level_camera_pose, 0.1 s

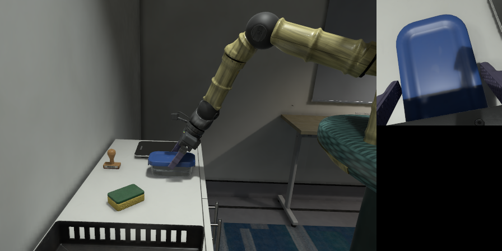R -39 418 929, -53 85 0, 1 1 100, 110. Camera 479, 1 30 95, 100 -4 0
R490605482447585500501501600110

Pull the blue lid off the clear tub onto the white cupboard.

R490605482447585500501500600110
